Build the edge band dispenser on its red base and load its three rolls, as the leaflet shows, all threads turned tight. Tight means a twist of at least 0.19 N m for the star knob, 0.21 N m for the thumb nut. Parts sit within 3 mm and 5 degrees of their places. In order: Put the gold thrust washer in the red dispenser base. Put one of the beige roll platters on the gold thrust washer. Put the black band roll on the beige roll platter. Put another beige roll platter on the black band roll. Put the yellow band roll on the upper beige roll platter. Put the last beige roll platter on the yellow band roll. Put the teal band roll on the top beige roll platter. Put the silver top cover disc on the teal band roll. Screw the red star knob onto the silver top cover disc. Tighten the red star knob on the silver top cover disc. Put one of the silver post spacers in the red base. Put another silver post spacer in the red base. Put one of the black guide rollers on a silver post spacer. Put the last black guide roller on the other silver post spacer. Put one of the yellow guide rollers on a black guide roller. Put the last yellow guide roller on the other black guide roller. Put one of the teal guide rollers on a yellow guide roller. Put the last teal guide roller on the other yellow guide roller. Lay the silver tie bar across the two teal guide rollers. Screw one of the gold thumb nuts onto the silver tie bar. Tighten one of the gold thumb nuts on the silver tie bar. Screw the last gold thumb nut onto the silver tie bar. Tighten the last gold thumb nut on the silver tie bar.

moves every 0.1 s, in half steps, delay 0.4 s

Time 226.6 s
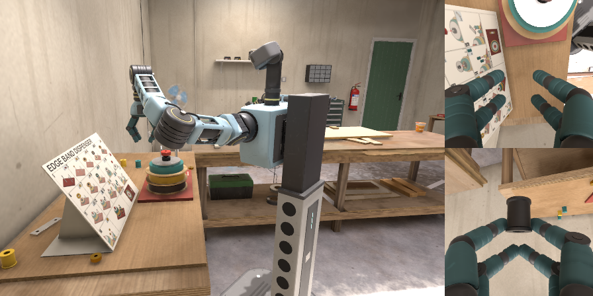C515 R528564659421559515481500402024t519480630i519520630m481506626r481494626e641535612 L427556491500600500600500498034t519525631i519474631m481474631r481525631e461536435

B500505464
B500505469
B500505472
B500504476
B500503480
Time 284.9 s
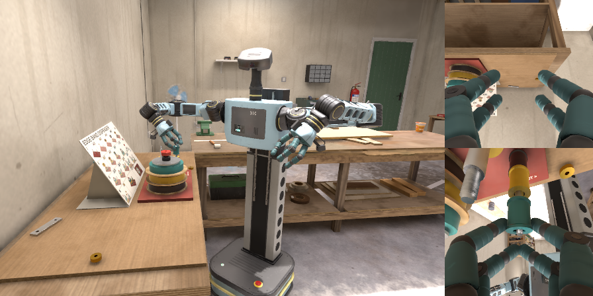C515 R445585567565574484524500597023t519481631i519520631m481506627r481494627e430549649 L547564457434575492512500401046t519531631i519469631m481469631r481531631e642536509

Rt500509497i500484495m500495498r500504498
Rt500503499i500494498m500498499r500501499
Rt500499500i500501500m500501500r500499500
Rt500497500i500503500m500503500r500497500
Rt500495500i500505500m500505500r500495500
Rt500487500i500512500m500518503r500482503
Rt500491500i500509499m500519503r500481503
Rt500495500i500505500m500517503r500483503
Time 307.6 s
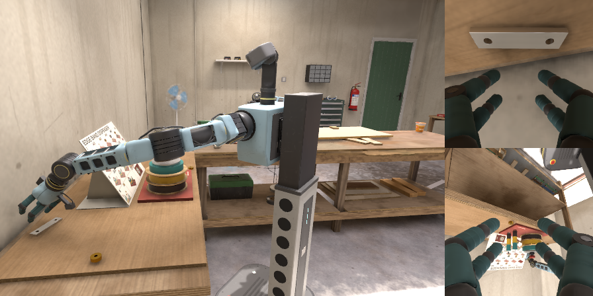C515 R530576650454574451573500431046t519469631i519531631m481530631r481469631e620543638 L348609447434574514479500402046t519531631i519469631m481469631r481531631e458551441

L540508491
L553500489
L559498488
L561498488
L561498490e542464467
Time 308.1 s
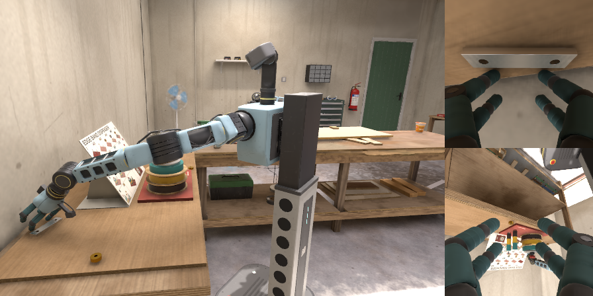C515 R529576650454574451573500431046t519469631i519531631m481530631r481469631e620543638 L349617446434574513479499402046t519531631i519469631m481469631r481531631e459552440

L561500488e542468471
L559498488
L559498488
L559498488
L559500488
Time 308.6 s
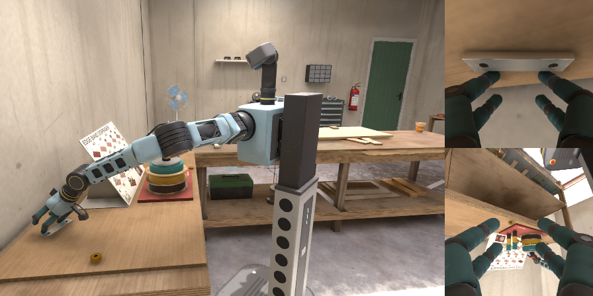C515 R530576650454574451573500431046t519469631i519531631m481530631r481469631e620543638 L361617444434574513480499402046t519531631i519469631m481469631r481531631e468543433

L559498488
L559500490
L559498490
L559500488
L559500488
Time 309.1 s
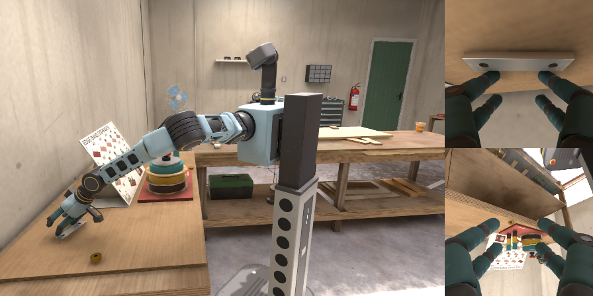C515 R530576650454574451573500431046t519469631i519531631m481530631r481469631e620543638 L374617441434574513480499402046t519531631i519469631m481469631r481531631e476535429

L559500488
L559498488
L557498488
L552500491
L534500494
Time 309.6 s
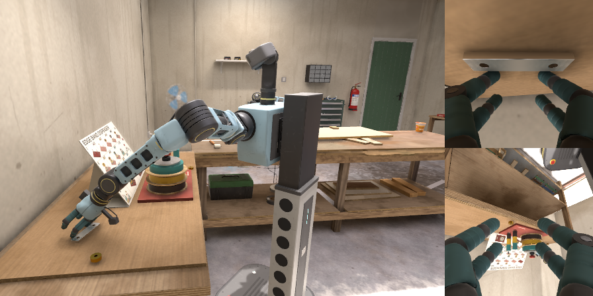C515 R530576650454574451573500431046t519469631i519531631m481530631r481469631e620543638 L387617438434574513479499402046t519531631i519469631m481469631r481531631e485529427

L518500497
hold
hold
hold
hold
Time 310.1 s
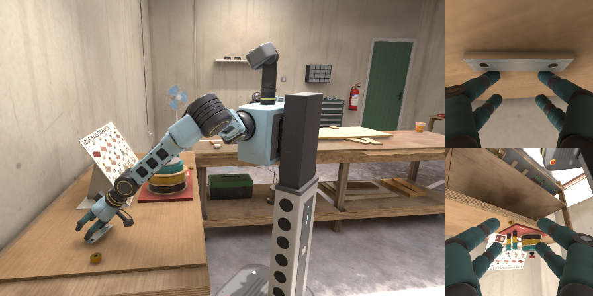C515 R530576650454574451573500431046t519469631i519531631m481530631r481469631e620543638 L397617436434574513479499402046t519531631i519469631m481469631r481531631e492526425

hold
L500498498
hold
L500498498
hold
hold
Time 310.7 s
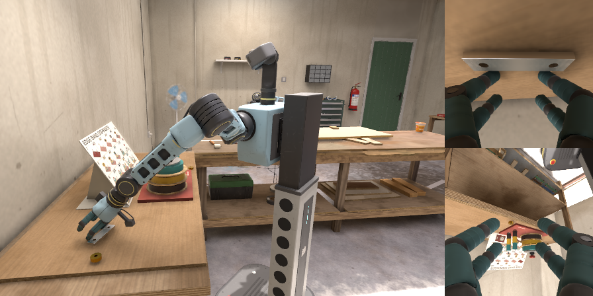C515 R530576650454574451573500431046t519469631i519531631m481530631r481469631e620543638 L398617436434574514479500402046t519531631i519469631m481469631r481531631e492526425

L498482500t500499500i500501500m500501500r500499500
L494464500
L494444500e526490498
L494432500
L500432498
L504442500
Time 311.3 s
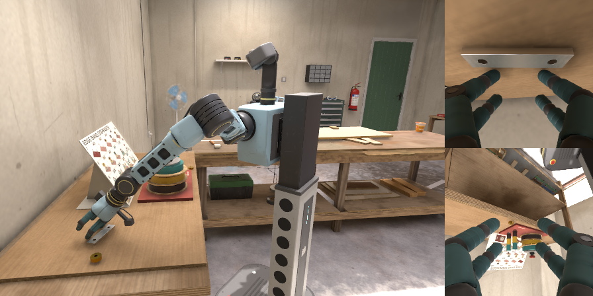C515 R530576650454574451573500431046t519469631i519531631m481530631r481469631e620543638 L397614436434574513479500402045t519531631i519469631m481470631r481530631e493526425

L506464500
L502482500
hold
hold
hold
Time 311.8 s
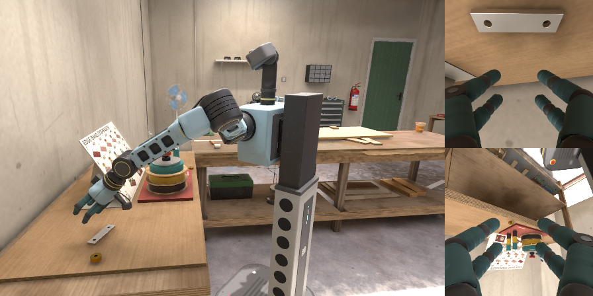C515 R530576650454574451573500431046t519469631i519531631m481530631r481469631e620543638 L397601436435574513479499402044t519530631i519470631m481470631r481530631e499522425

L502500500
Lt500505501i500495501m500495501r500505501
Lt500517503i500483503m500483503r500517503
Lt500528501i500472501m500471501r500529501
Lt500528499i500470499m500470499r500530499
Lt500520497i500478497m500478497r500522497
Lr500512498
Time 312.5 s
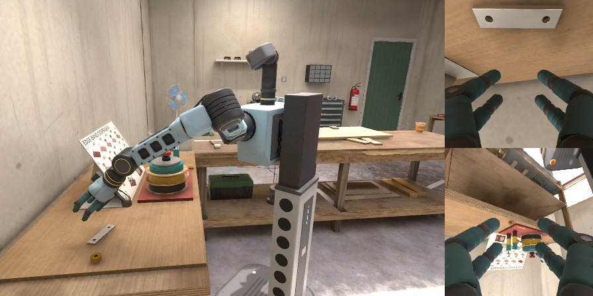C515 R530576650454574451573500431046t519469631i519531631m481530631r481469631e620543638 L397601436434574514479500402049t519533632i519468632m481468632r481532631e499523425

hold
hold
L506504498500514494500t500494500i500505500m500506500r500494500
L510510495495530486500t500488500i500512500m500512500r500488500
L514518493490554477500t500488500m500512500r500488500
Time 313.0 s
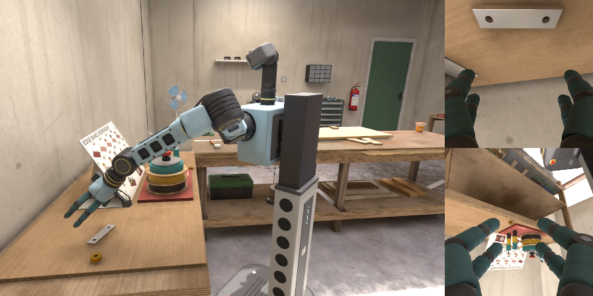C515 R530576650454574451573500431046t519469631i519531631m481530631r481469631e620543638 L397601436434574514479500402112t519566631i519435631m481435631r481565631e499523425

L516522493486572469500t500489500i500511500m500511500r500489500
L518522495482584465500t500489500i500511500m500511500r500489500
L516520497476588467500t500489495i500511497m500511495r500489497
L516520497470590472500t500489490i500511493m500511491r500489492
L516520497464590474500t500483482i500513485m500516483r500486485
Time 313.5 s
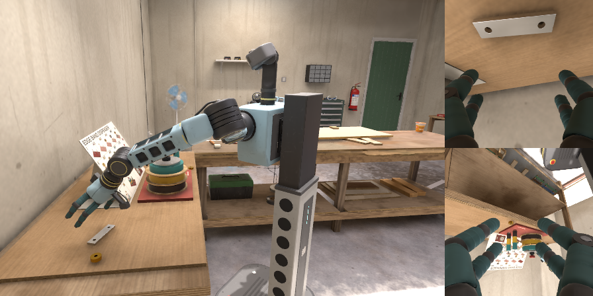C515 R530576650454574451573500431046t519469631i519531631m481530631r481469631e620543638 L399603435446581523459499409093t519554631i519445631m481446631r481555631e499533422

L514524499461588481500t500486485i500515483m500515484r500485483e437514518
L512526499459588485500t500490489i500513486m500512487r500487486e449512517
L510530501459586491500t500497496i500509491m500505495r500491491e461510515
L508534501460582495500t500498497i500503496m500503497r500497496
L504536502468564500500i500502498m500502498r500498498
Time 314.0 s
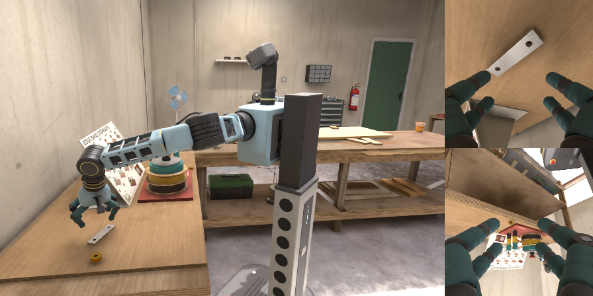C515 R530576650454574451573500431046t519469631i519531631m481530631r481469631e620543638 L403608435485595528410499455053t518533618i519463622m481465620r481537622e484537425

L504534500478544501500t500497499i500504499m500504498r500496499
L502524500490524501500t500492496i500513494m500513494r500487494
L504512500496510500500t500501500i500500499m500500499r500500499
L502502500t500503501
Lt500504502
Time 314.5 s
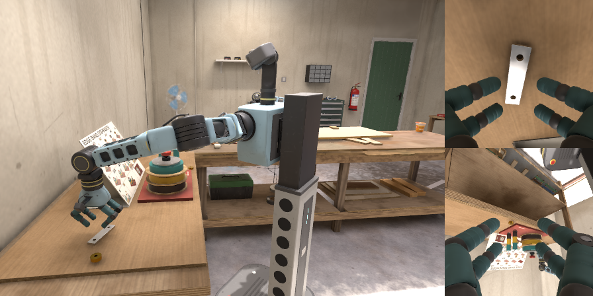C515 R530576650454574451573500431046t519469631i519531631m481530631r481469631e620543638 L405616434500600503401500514036t519525610i519474611m481474611r481526611e477539428

hold
L502502500
L504518500
L508534499
L508540499
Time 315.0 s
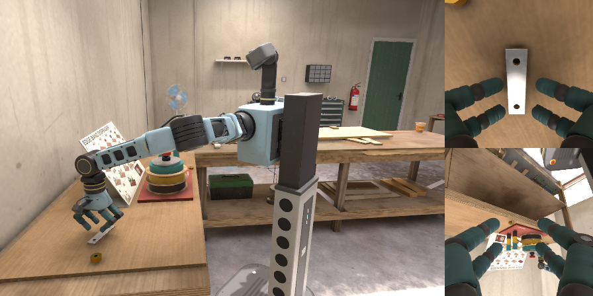C515 R530576650454574451573500431046t519469631i519531631m481530631r481469631e620543638 L405618434500600500402500521034t519525610i519475610m481475609r481524609e477539428

L506536500
L502522500
L502510500
hold
hold
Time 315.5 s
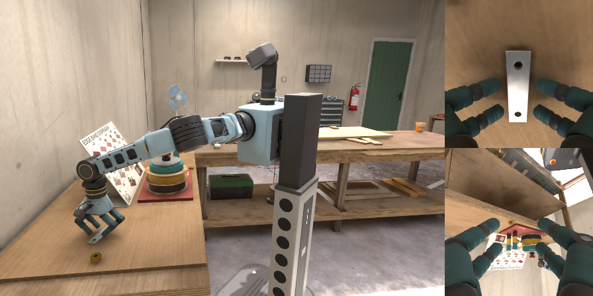C515 R530576650454574451573500431046t519469631i519531631m481530631r481469631e620543638 L405624434500600500402500521034t519525610i519475610m481475609r481525609e476540428

hold
L502504502t500489500i500512500m500512500r500488500
Lt500488500
L502506502t500489500i500512500m500511500r500489500
Lt500500498i500501498m500501498r500499498
Lt500499496i500504495m500504495r500496495
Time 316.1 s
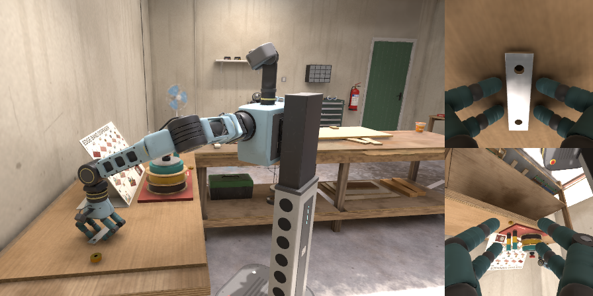C515 R530576650454574451573500431046t519469631i519531631m481530631r481469631e620543638 L406625435500600500402500521031t519523610i519476609m481477609r481523609e475540428

Lt500498496i500505495m500505495r500495495
hold
L500500500
L500484500i500504498
L502468502
